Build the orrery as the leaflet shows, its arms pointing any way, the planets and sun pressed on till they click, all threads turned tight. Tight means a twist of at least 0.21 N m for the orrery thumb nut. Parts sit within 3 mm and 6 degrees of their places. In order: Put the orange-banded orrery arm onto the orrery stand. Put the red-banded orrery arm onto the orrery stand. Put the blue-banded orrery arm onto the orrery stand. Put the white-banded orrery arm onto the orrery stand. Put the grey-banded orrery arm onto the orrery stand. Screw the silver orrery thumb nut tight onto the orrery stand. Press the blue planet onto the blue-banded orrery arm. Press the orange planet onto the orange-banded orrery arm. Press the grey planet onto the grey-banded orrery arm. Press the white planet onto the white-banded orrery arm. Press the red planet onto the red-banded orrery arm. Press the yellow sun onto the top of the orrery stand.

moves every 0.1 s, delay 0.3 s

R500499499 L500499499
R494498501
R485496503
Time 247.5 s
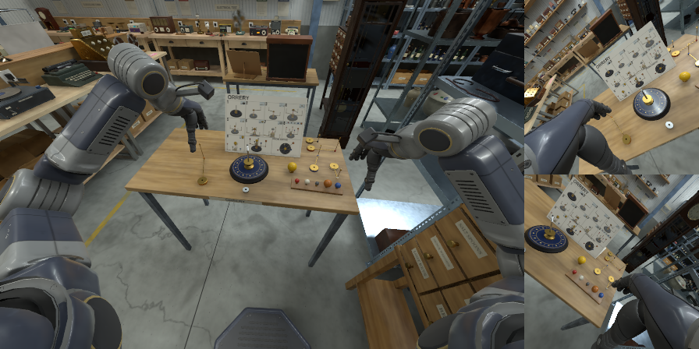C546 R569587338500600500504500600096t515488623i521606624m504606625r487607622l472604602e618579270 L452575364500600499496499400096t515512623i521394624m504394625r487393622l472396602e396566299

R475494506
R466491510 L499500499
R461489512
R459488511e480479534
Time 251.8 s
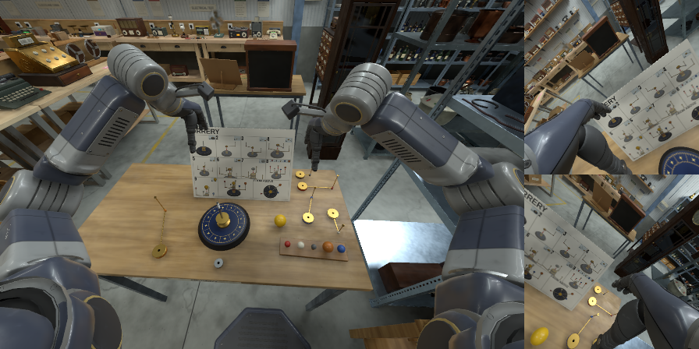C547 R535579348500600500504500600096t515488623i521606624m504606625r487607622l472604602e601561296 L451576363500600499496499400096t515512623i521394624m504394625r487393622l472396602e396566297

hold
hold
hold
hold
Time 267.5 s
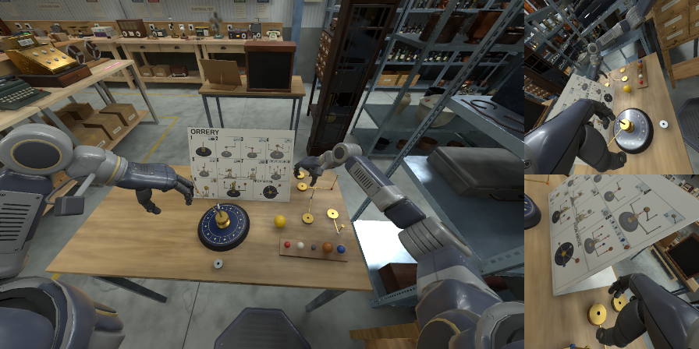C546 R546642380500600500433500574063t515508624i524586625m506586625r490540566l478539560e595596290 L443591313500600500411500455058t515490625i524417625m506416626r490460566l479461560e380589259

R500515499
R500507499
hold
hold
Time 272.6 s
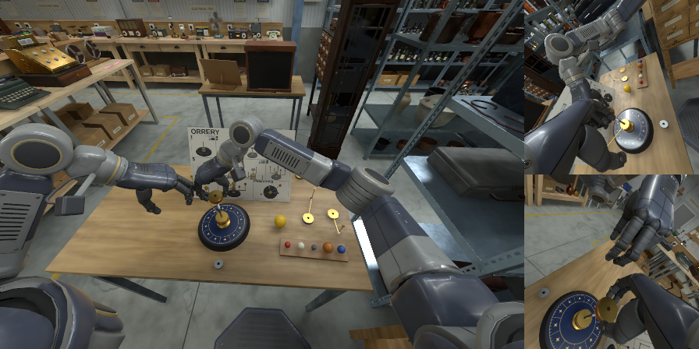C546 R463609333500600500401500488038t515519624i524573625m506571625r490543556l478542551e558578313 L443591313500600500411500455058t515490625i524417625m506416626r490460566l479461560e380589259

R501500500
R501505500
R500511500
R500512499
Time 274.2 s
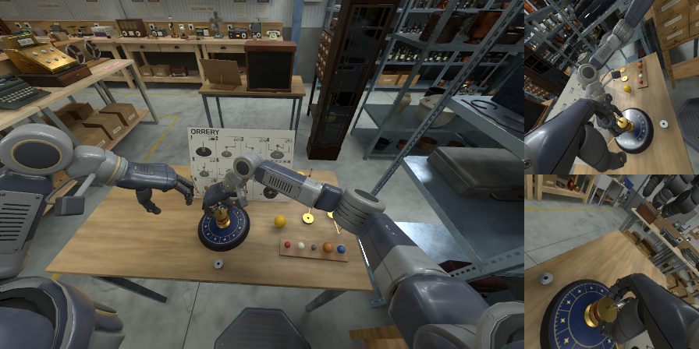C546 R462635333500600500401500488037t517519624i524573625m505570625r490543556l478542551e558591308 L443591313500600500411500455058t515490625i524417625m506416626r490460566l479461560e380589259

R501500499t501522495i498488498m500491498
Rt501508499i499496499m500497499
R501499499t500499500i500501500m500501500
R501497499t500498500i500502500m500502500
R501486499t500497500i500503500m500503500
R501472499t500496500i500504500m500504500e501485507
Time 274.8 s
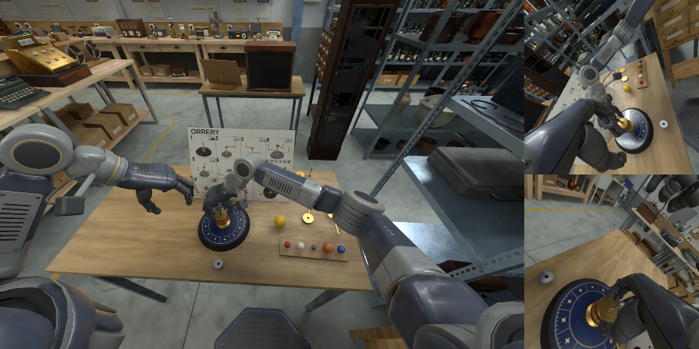C546 R462636333500600500401500488038t516519624i524574626m505571625r490543556l478542551e558592307 L443591313500600500411500455058t515490625i524417625m506416626r490460566l479461560e380589259

R501462499t500490500i500511500m500512500r500500503l501498503e500480509
R502457499t499492500i500509500m501512500r500499503l501497504e499479508
R505455500500499500500r500498507l500499504e500479507
R511457503r500499503l501498503e504479506
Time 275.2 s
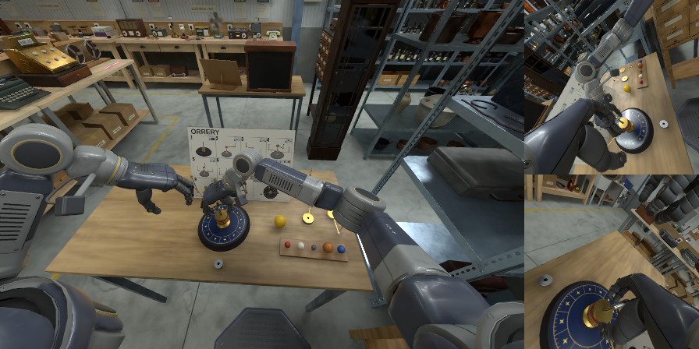C546 R462630333500600500401500488045t516515625i524577625m505574625r490543556l478542551e558589309 L443591313500600500411500455058t515490625i524417625m506416626r490460566l479461560e380589259

R527468507500498500500r500500502l501498503e516485503
R544480509500496500500r500500502l501499503
R553493509500495500500
R555503507499494500500r500500502
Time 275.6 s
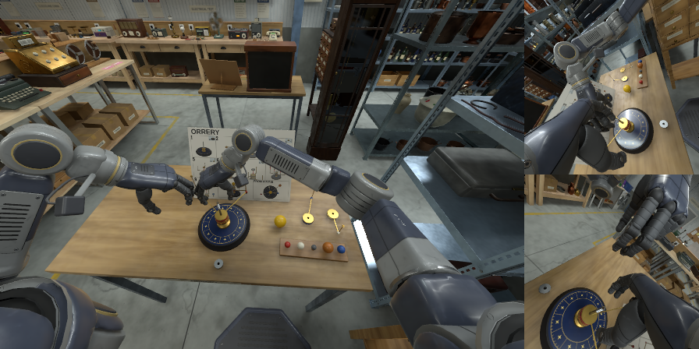C546 R465611334500600500401500487063t515508625i524586625m506586625r490541561l478540555e559580312 L443592313500600500411500455058t515490625i524417625m506416626r490460566l479461560e380589259

R554510504499494500500r500500502l500500502e534511486
R552515502500495500500r500500502e533511484
R552519502500495499500e530513482
R551521501500495499500e527514481
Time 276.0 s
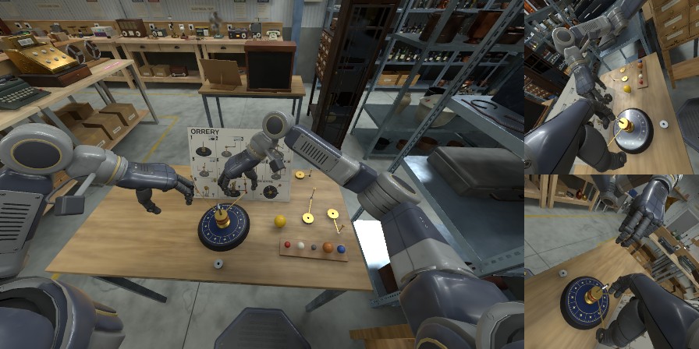C546 R485607338500600500402500480064t515507625i524586625m506586625r490541564l479539558e573581309 L443591313500600500411500455058t515490625i524417625m506416626r490460566l479461560e380589259

R550523500500495500500r500499501e525514480
R549525500500496500500e522513479
R548527500500497499500e520512479
R547528499500497499500e518512479
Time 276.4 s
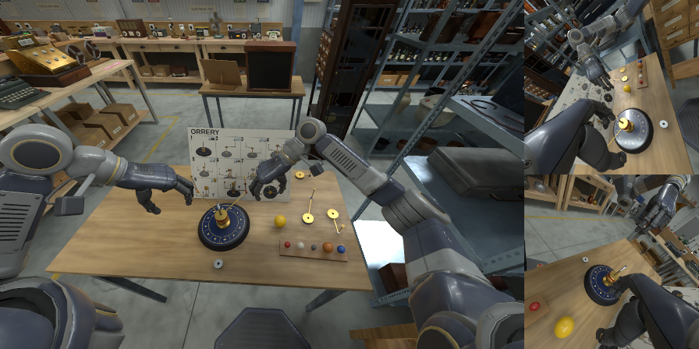C546 R508615339500600500404500473064t515507625i524586625m506586625r490541565l478539560e587587301 L443591313500600500411500455058t515490625i524417625m506416626r490460566l479461560e380589259

R545529498e515512479
R542529497500499500500e512511480
R534526497e509509485
R523521498
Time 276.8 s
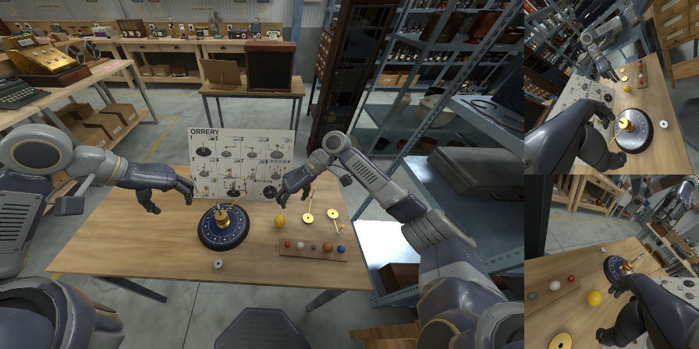C546 R529627340500600500405500467064t515507625i524586625m506586625r490540566l478539560e596593291 L443591313500600500411500455058t515490625i524417625m506416626r490460566l479461560e380589259

R511511499
R503503499
hold
hold
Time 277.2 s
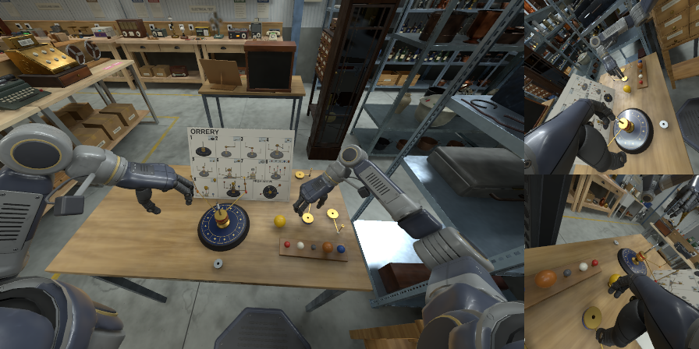C546 R544638339499600500406500467064t515507625i524586625m506586625r490540566l478539560e600597283 L443591313500600500411500455058t515490625i524417625m506416626r490460566l479461560e380589259

hold
hold
R501509500
R501519500
R500524500
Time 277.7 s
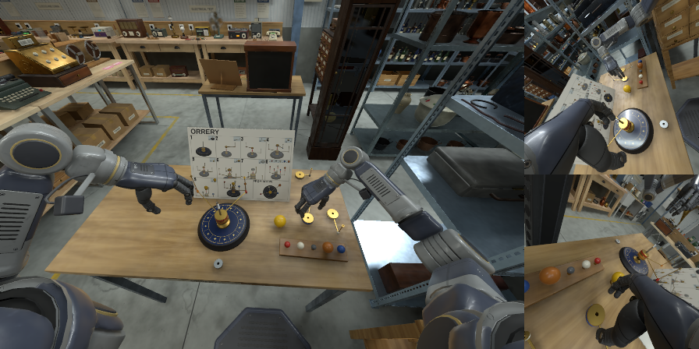C546 R545639339500600500406500467064t515507625i524586625m506586625r490540566l478539560e601598283 L443591313500600500411500455058t515490625i524417625m506416626r490460566l479461560e380589259

R500525499
R500520499500500500500
R500514499
R500507499
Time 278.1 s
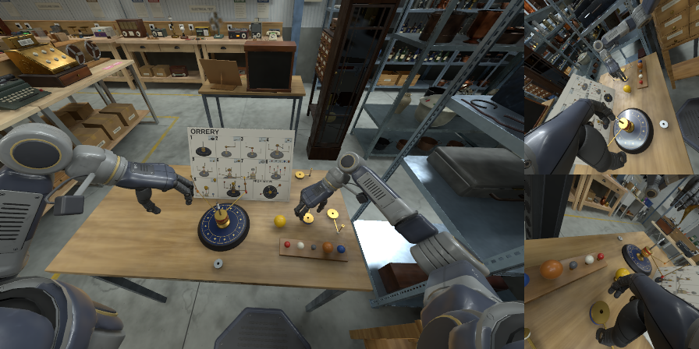C546 R545646339500600500406500467064t515507625i524586625m506586625r490540566l478539560e599600282 L443591313500600500411500455058t515490625i524417625m506416626r490460566l479461560e380589259

hold
R501499499
hold
Rt500504500i500496500m500496500
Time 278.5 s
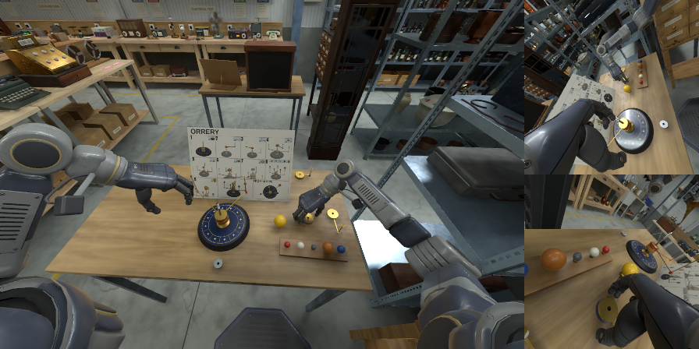C546 R545653339500600500406500467064t515507625i524586625m506586625r490540566l478539560e598603282 L443591313500600500411500455058t515490625i524417625m506416626r490460566l479461560e380589259

Ri500495500m500495500
Rt500504500i500495500m500495500
Rt500504500i500495500m500495500
Rt500504500i500495500m500495500
Rt500504500i500495500m500495500
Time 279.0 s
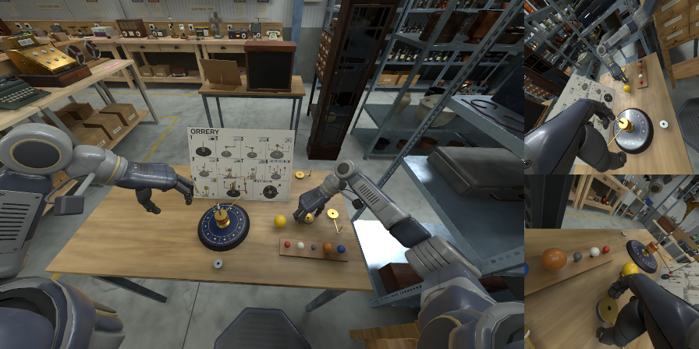C546 R545653339500600500406500467058t515510625i524583625m506583625r490540566l478539560e598603281 L443591313500600500411500455058t515490625i524417625m506416626r490460566l479461560e380589259

Rt500504500i500495500m500495500
Rt500504500i500495500m500495500
Rt500504500i500499500m500495500
Rt500505500i500501500m500495500
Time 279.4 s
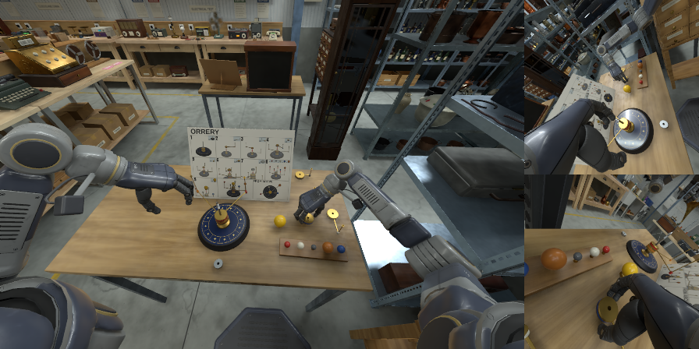C546 R545653339500600500406500467048t515514625i524577626m506577625r490540566l478539560e598603281 L443591313500600500411500455058t515490625i524417625m506416626r490460566l479461560e380589259

Rt500505499i499497499m500498499
Rt501516497i499491498m500493497r500501498l501501498
Rt501521496i499488498m500490497r500500497
Rt501521495m500490497r500500497l501500497
R500497499i499489498r500500497l501500497
R498487499500498500500t502522495m499490497r500500497e502491506
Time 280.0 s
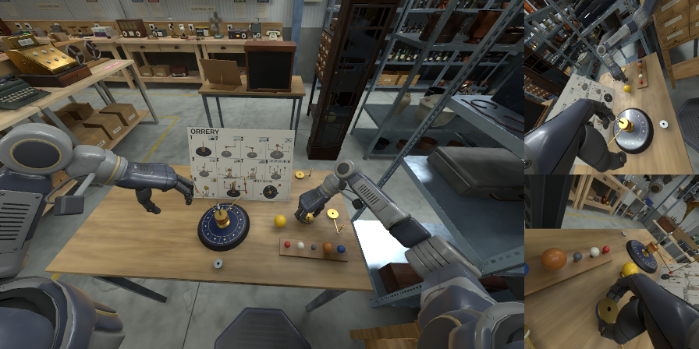C546 R545653339500600500406500467040t515518624i524574625m506573625r490540566l479539559e598603282 L443591313500600500411500455058t515490625i524417625m506416626r490460566l479461560e380589259

R494475498500496500500i498489498r500500497l500500498
R483465497500493500500t502524494i498488497m499489496r500500497l500500498
R472460495500491500500t503525493i498487497m500488496l500500498 L500500498
R465459495500491500500t503527493i499486497m500487496r500501497l500501498
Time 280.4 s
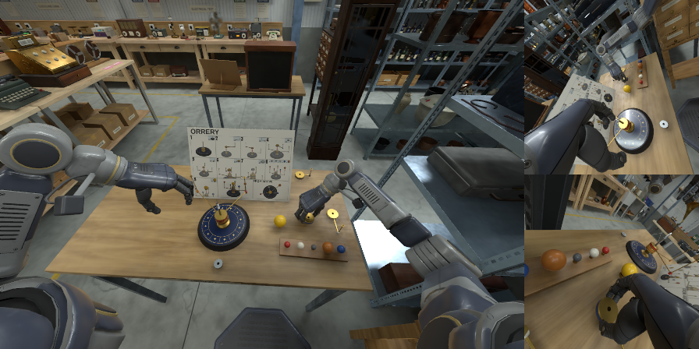C546 R544651339500600500406500466038t515519624i524573625m506572625r490540562l479539556e598602282 L443591313500600500411500455058t515490625i524417625m506416626r490460566l479461560e380589259

R462461494500492500500l500501498e486482525
R461463494500493500500t502527493r500501498e484481525
R460464495500494500500r500501498l500501499e480481525
R459466495500495500500e477481524
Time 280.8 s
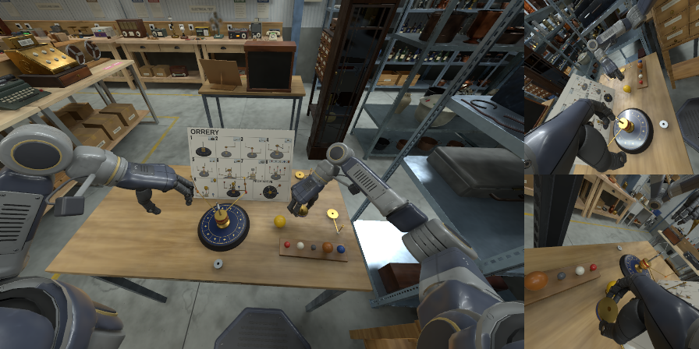C546 R534635338500600500411500455038t516519624i523573625m506572625r490540559l479540553e595596290 L443592313500600500411500455058t515490625i524417625m506416626r490460566l479461560e380589259

R458468494500495500500
R456470494500496501500r499502499l500501499
R455472495500497501500
R454475496500497500500e465481518
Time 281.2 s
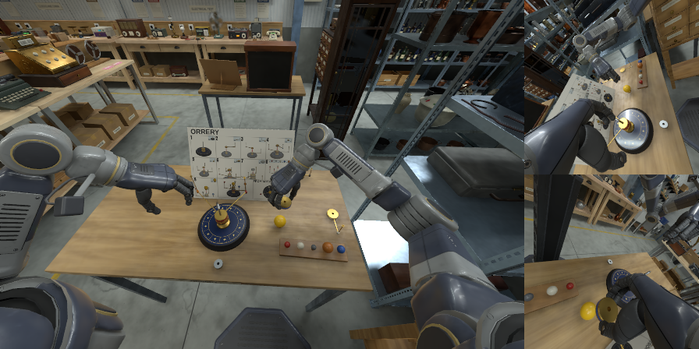C546 R516620336501600500416500446038t515519624i524573625m506571625r490541556l478541552e587587301 L443591313500600500411500455058t515490625i524417625m506416626r490460566l479461560e380589259

R452478495e463480516
R450483495501498501500e460483513
R450488496e459487509
R451497497e457490506
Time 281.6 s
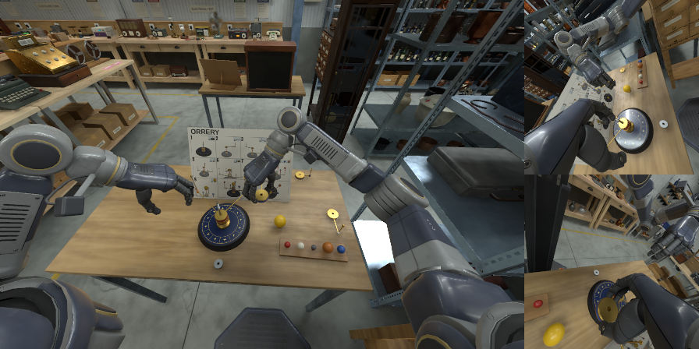C546 R496608334501600499419500441038t515519624i524573625m506571625r490543556l478542551e573580309 L443592313500600500411500455058t515490625i524417625m506416626r490460566l479461560e380589259

R454506497500500500500e459494502
R467513498e469500499
R481515499e481504498
R493509499e492502499
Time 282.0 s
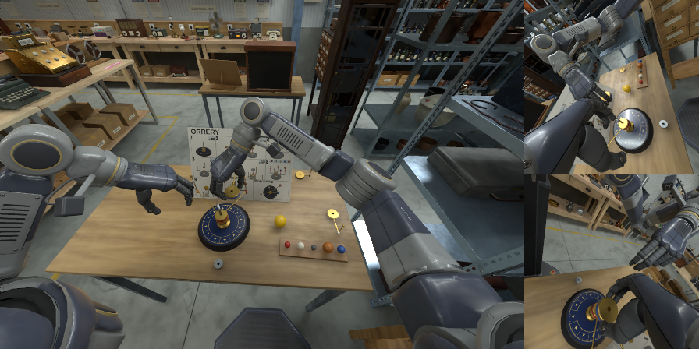C546 R473603333500600500420500440038t515519624i524573625m506571625r490543556l478542551e555573314 L443592313500600500411500455058t515490625i524417625m506416626r490460566l479461560e380589259

R499503499
hold
hold
R501505498
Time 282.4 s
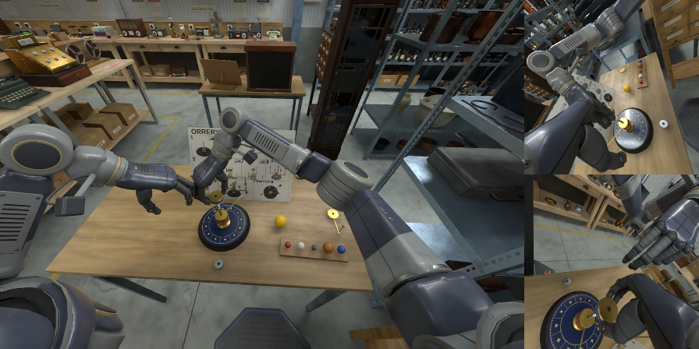C546 R463609333501600499420500440038t515519624i524573625m506571625r490543556l478542551e546574313 L443592313500600500411500455058t515490625i524417625m506416626r490460566l479461560e381589259

R501512498
R501514499
R501514499501499501500
R501520498
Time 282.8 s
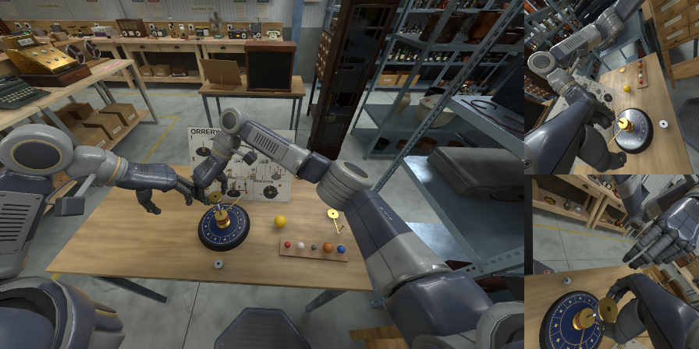C546 R463610333500600499420500440038t515519624i524573625m506571625r490543556l478542551e545574313 L443592313500600500411500455058t515490625i524417625m506416626r490460566l479461560e380589259

R501527498500500500500
R501531499
R501530499e499511496
R501523499
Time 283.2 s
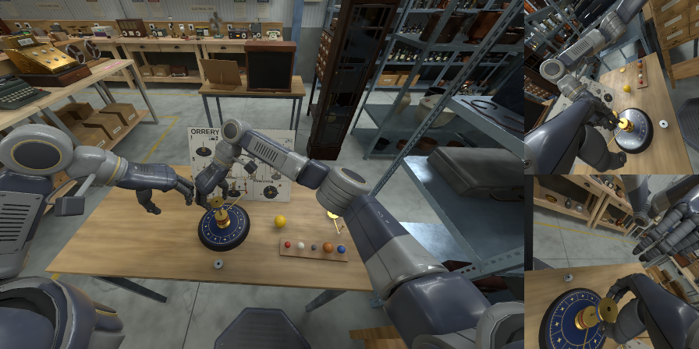C546 R462618333500600500421500439038t515519624i524573625m506571625r490543556l478542551e546579312 L443592313500600500411500455058t515490625i524417625m506416626r490460566l479461560e380589259

R502513498
R501506498
R501501499
hold
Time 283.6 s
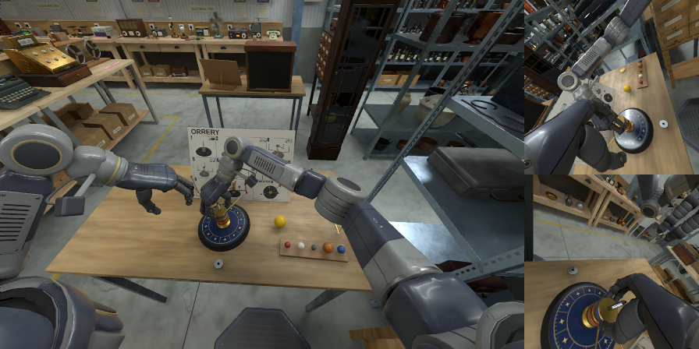C546 R462631333500600500420500439038t515519624i524573625m506571625r490543556l478542551e546584311 L443592313500600500411500455058t515490625i524417625m506416626r490460566l479461560e380589259

hold
R501499499t501514497i499493499m500494498
R501500499t499500500i500499500m500499500
R501499499t500499500i500501500m500501500
R501496499t500498500i500503500m500503500
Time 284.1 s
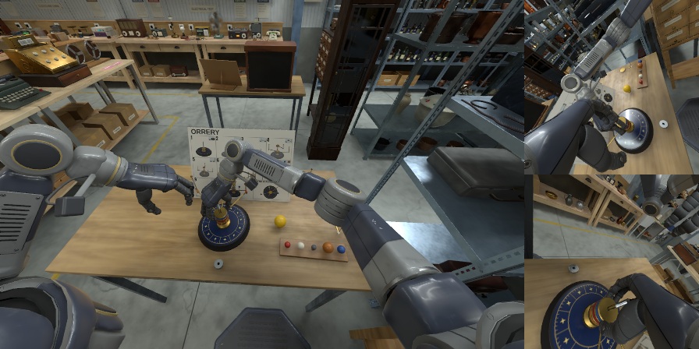C546 R463633333500600500420500439038t515519624i524573625m506571625r490543556l478542551e546585310 L443592313500600500411500455058t515490625i524417625m506416626r490460566l479461560e380589259

R501486499t500497500i500504500m500504500
R501474499t500493500i500508500m500509500r500499502l500499501
R501464498t500491500i500510500m500511500r501496503l501498505
R503458499r500499505l500499503e501479506
R509457502500501500500r500499504l501498506e505477507
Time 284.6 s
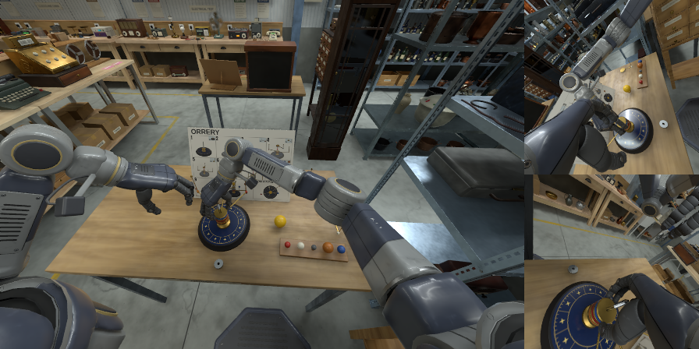C546 R462630333500600500421500439044t515516624i524576625m506575625r490543556l478542551e545584311 L443592313500600500411500455058t515490625i524417625m506416626r490460566l479461560e380589259

R517461505t500499500r500501505
R532476510500502500500r500499505
R545492515500502500500l500500502
R551505515500502500500r500500502e535507497
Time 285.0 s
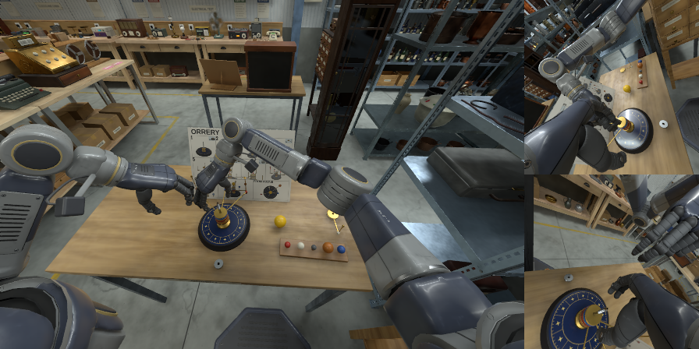C546 R464613333500600500420500440063t515508624i524585625m506585625r490541560l478540555e547576313 L443592313500600500411500455058t515490625i524417625m506416626r490460566l479461560e380589259

R551511513r500500501e535507495
R551514511500501500500r500500501l501500501e533509493
R550515510e531510491
R551516509500501499500e529510490
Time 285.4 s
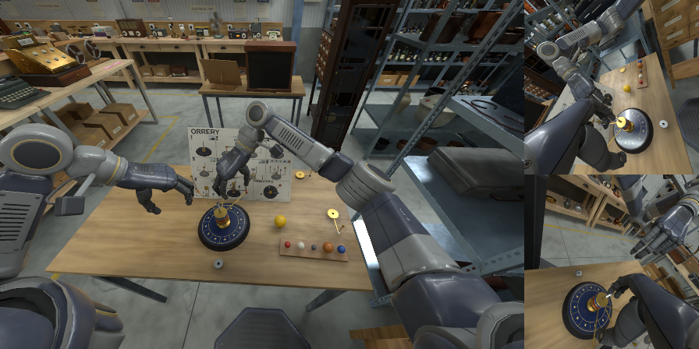C546 R481608339500600500418500442063t515507624i524586625m506585625r490540565l478539559e560576313 L443591313500600500411500455058t515490625i524417625m506416626r490460566l479461560e380589259

R551517508e528510488
R551517506500501500500e527509487
R551517505e526508486
R551517503e523507487
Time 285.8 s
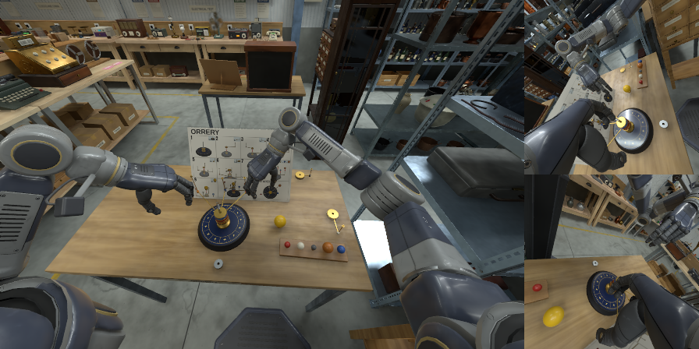C546 R503615344500600500418500443063t515507624i524586625m506585625r490540566l479539560e574580309 L443592313500600500411500455058t515490625i524417625m506416626r490460566l479461560e380589259

R551517502e521507486
R550518501e520505486
R550518499
R551517497
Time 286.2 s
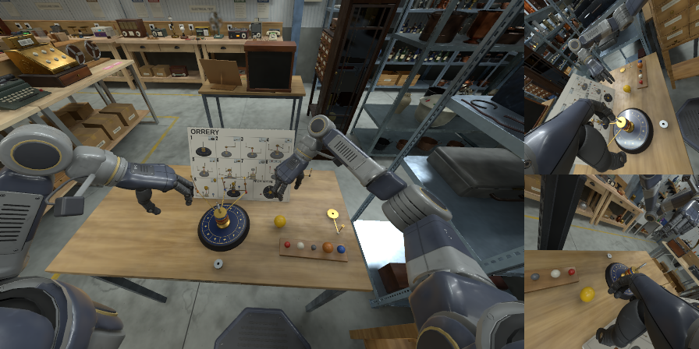C546 R525622347500600500417500444063t515507624i524586625m506585625r490540566l479539560e586584302 L443591313500600500411500455058t515490625i524417625m506416626r490460566l479461560e380589259

R551517496
R550516494500499499500e515501487
R547516493e514499488
R537514492500499500500e511500490
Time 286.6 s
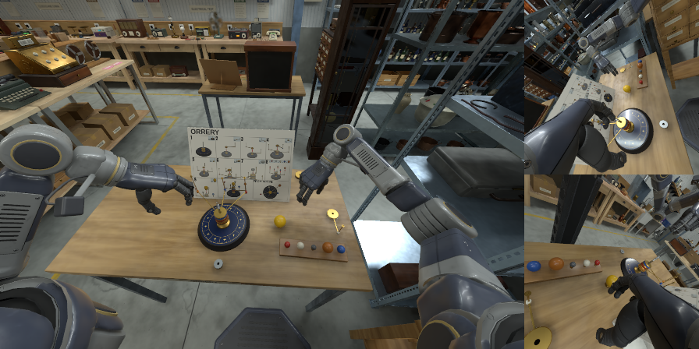C546 R547631347499600500417500444063t515507624i524586625m506585625r490540566l479539560e595587295 L443592313500600500411500455058t515490625i524417625m506416626r490460566l479461560e380589259

R526512493
R513506496
R504501498
hold
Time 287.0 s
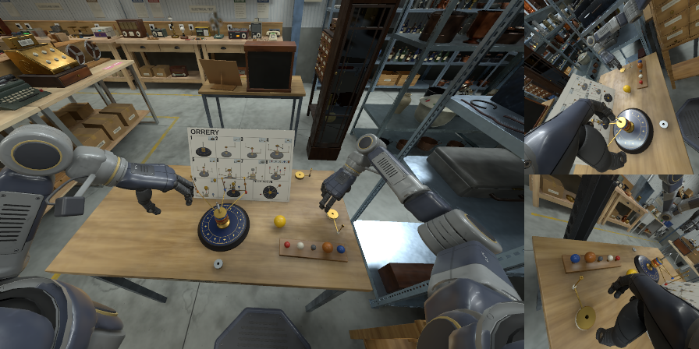C546 R567638345500600500418500443063t515507624i524586625m506585625r490540566l479539560e601588289 L443592313500600500411500455058t515490625i524417625m506416626r490460566l479461560e380589259

hold
hold
hold
R499500499
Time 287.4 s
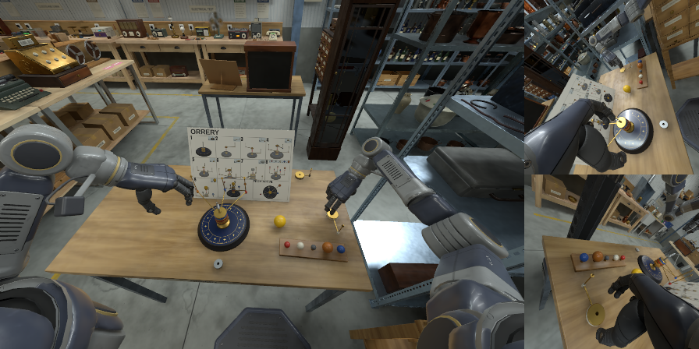C546 R571639344500600500418500443063t515507624i524586625m506585625r490540566l479539560e603589288 L443592313500600500411500455058t515490625i524417625m506416626r490460566l479461560e380589259

hold
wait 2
R500509499
R500519499
R500525499
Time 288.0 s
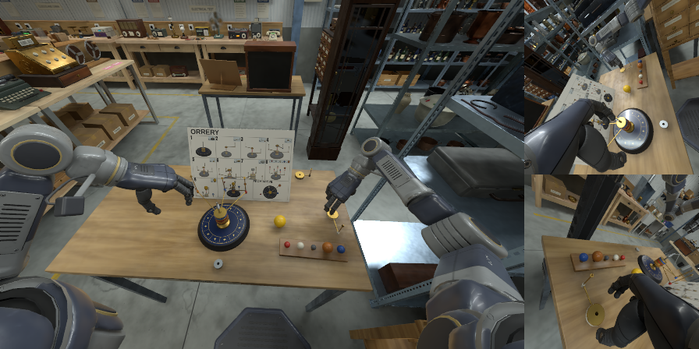C546 R570640344500600500418500443063t515507624i524586625m506585625r490540566l479539560e602589288 L443592313500600500411500455058t515490625i524417625m506416626r490460566l479461560e380589259

R500525499
R500520499
R500514499
R500507499
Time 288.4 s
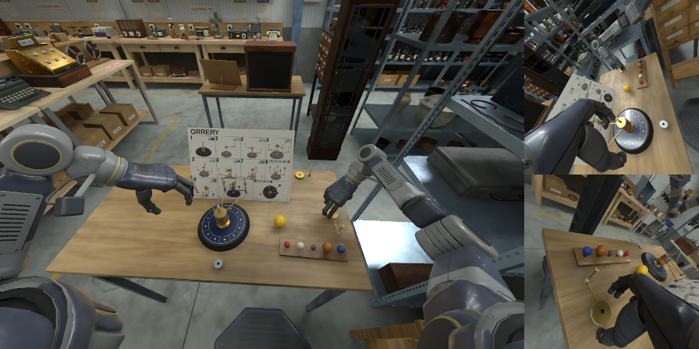C546 R570648344500600500418500443063t515507624i524586625m506585625r490540566l479539560e601591288 L443592313500600500411500455058t515490625i524417625m506416626r490460566l479461560e380589259

hold
hold
Rt500505500i500495500m500495500
hold
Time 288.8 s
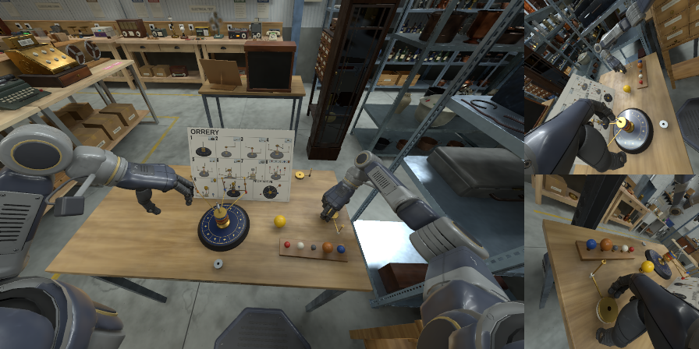C546 R570654344500600500418500443063t515507624i524586625m506585625r490540566l479539560e599594288 L443592313500600500411500455058t515490625i524417625m506416626r490460566l479461560e380589259

Rt500505500i500495500m500495500
Rt500504500i500495500m500495500
Rt500504500i500495500m500495500
Rt500504500i500495500m500495500
Rt500504500i500495500m500495500
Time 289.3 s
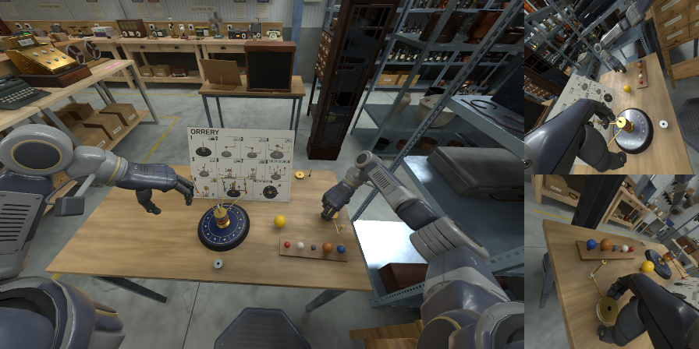C546 R570654344500600500418500443053t515512624i524581625m506580625r490540566l479539560e599594288 L443592313500600500411500455058t515490625i524417625m506416626r490460566l479461560e380589259

Rt500504500i500495500m500495500
Rt500504500i500499500m500495500
Rt500501500i500499500m500499500
Rt501512498i499494499m500496498r500500499l500500499
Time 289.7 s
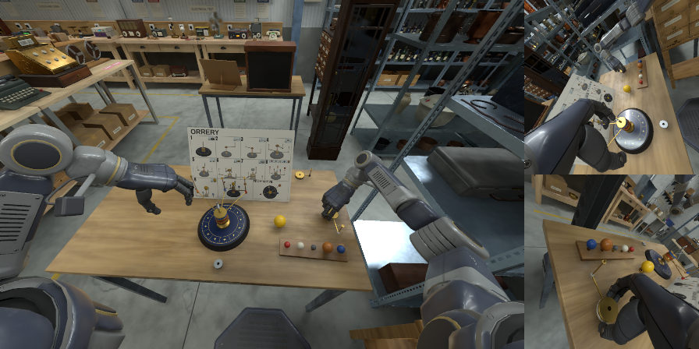C546 R570653344500600500418500443043t515517624i524575626m506574625r490540566l479539560e599594288 L443592313500600500411500455058t515490625i524417625m506416626r490460566l479461560e380589259

Rt501522495i498488498m500491497r500500497l500500497
Rt502529492i498485496m500487495l501500497
Rr500500497
R499493500t503528492i498483496m500485495r500500497l501501497
R498481501
R491471506500502500500r500500497e501487508
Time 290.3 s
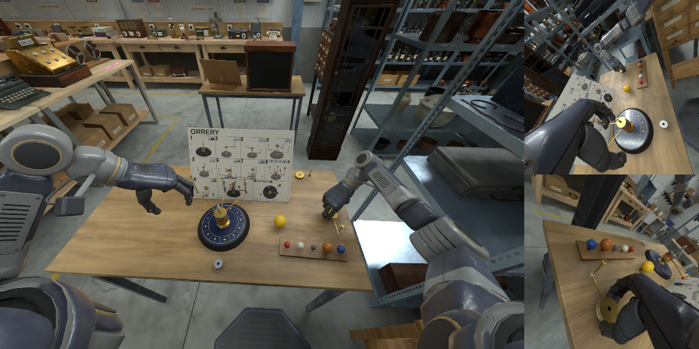C546 R570654344500600500418500443038t515520624i524573625m506572625r490540563l479539557e599594288 L443592313500600500411500455058t515490625i524417625m506416626r490460566l479461560e380589259

R480465513500505500500t502529492r500500497l500500498e496484514
R471464517500507499500e491485518
R465465518500508500500m500487496r500501497l500500498e487488518
R462467517500509500500e486488517
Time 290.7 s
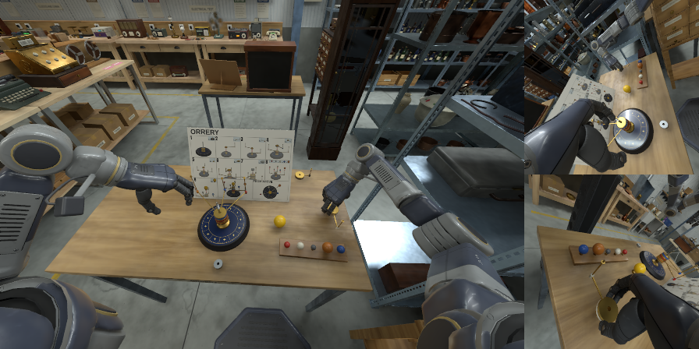C546 R567645346500600500417500445038t516519624i524573625m506571625r490540560l479540554e599591289 L443592313500600500411500455058t515490625i524417625m506416626r490460566l479461560e380589259

R461469515500510500500e486488516
R460471513500511500500r499501499l500501499e487489513
R458472510500512500500
R456473507500513501500
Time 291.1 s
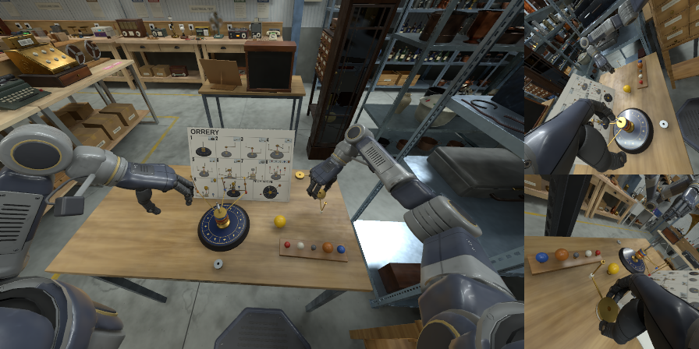C546 R552630354501600500410501456038t515519624i524573625m506572625r490541557l479540552e595585296 L443592313500600500411500455058t515490625i524417625m506416626r490460566l479461560e380589259

R455474505501513501500r500502499l500501499
R454476502501513500500e488493509
R453478499500514500500e488493508
R453481495500514500500e487495508
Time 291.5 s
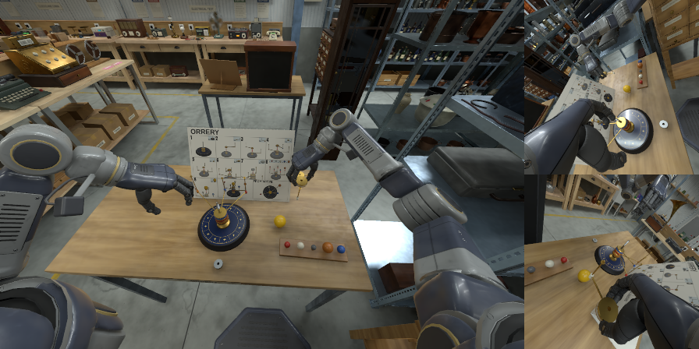C546 R533618359500600499404500474038t515519624i524573625m506572625r490542557l478541551e589582301 L443591313500600500411500455058t515490625i524417625m506416626r490460566l479461560e380589259

R453483492500514500500e487496507
R452485488500515501500e488495507
R452487485500516501500
R453491481500516500500
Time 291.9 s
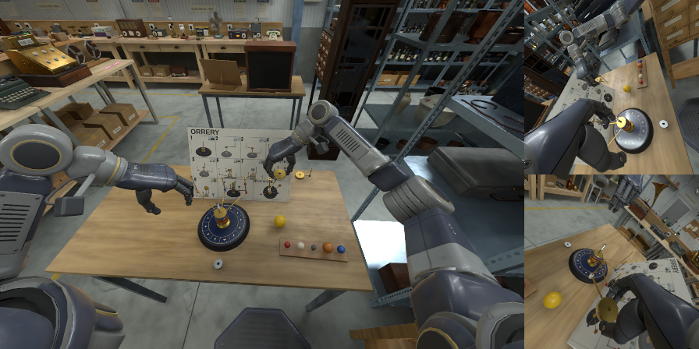C546 R512610359501600500400501494038t515519624i524573625m506572625r490543556l478542551e584579305 L443592313500600500411500455058t515490625i524417625m506416626r490460566l479461560e380589259

R454493479500516500500
R455495476500516501500
R456498473501517501500e482493507
R459501471501517500500e481492507
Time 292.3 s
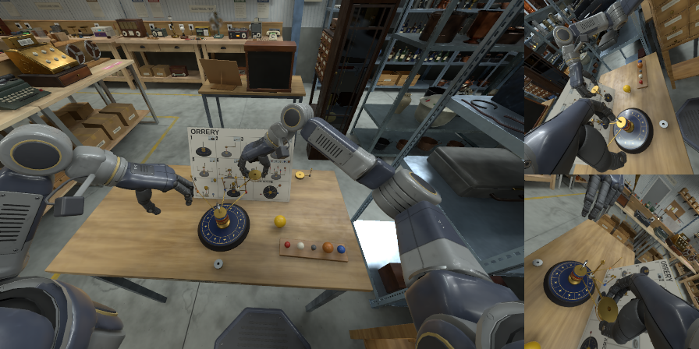C546 R491605352501600499402501517038t515519624i524573625m506572625r490543556l478542551e578577308 L443592313500600500411500455058t515490625i524417625m506416626r490460566l479461560e380589259

R462504469500517500500e477493507
R469507472499515501500e478497505
R478508479500511501500
R488507486500507501500
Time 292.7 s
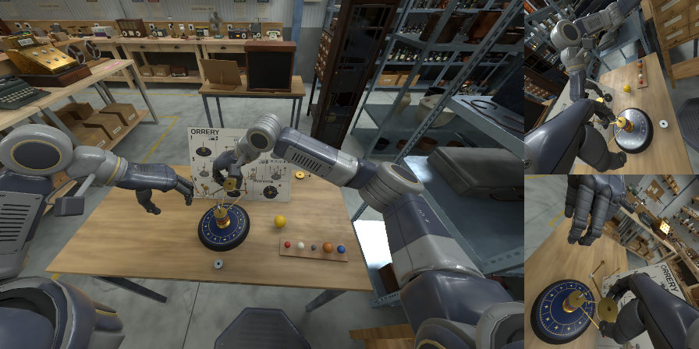C546 R472605341501600500409501541038t515519624i524573625m506572625r490543556l478542551e570574312 L443592313500600500411500455058t515490625i524417625m506416626r490460566l479461560e380589259

hold
hold
hold
R501499499
